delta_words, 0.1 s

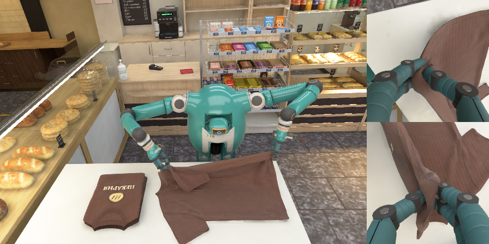R -133 894 961, 56 81 -20, -32 -1 -95, 0, tips 0 -7 146, 12 5 148, -12 2 146. L 450 894 1028, -23 94 -24, -27 -29 -92, 0, tips 0 1 144, 12 -10 150, -12 -14 143. Base. Camera 1910, -3 54 84, 100 5 0

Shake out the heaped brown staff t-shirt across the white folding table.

R down 5 away 3 ccw 1 tipleft 1t500529482i500476486m500479488 L down 5 away 5 tipaway 3 ccw 4t500475483i500532483m500509496 B500500500
